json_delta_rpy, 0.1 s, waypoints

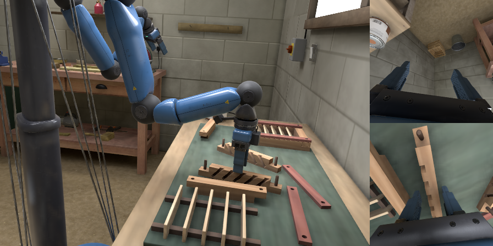R 317 -541 1006, 0 0 -100, 88 47 0, 47. L 591 312 1287, 62 12 -78, -4 99 12, 94. Base. Camera -356 -1059 1388, 62 73 -30, 77 -63 6

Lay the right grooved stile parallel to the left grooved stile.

{"right": {"position": {"x": 1.1, "y": 2.0, "z": -10.0}, "rotation": {"roll": -0.3, "pitch": 0.3, "yaw": -0.2}}, "left": {"position": {"x": 0.8, "y": -0.6, "z": -0.7}, "rotation": {"roll": 0.1, "pitch": 0.3, "yaw": 0.0}}, "base": {"forward": 0.2, "left": 0.3, "turn_left": 0.0}}
